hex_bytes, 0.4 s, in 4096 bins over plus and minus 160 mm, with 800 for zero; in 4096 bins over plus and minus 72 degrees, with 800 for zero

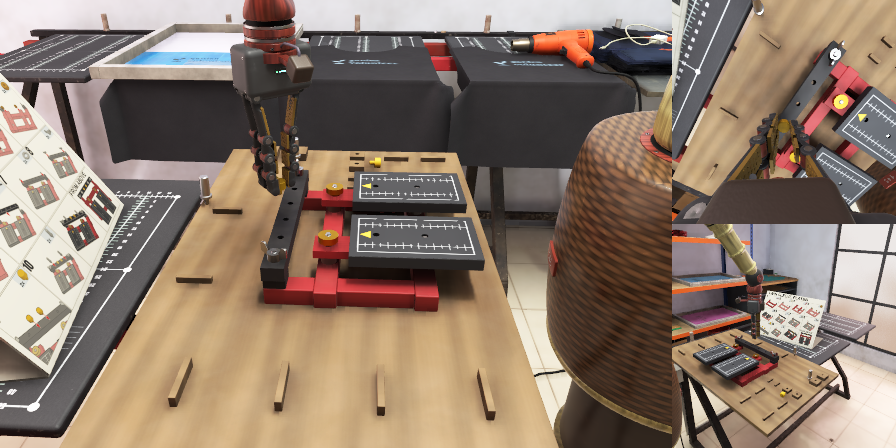R -82 320 701, 0 100 1, 84 0 54, 18. Camera 461, 0 50 87, 100 1 0

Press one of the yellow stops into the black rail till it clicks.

76E7F9869804800800ECE
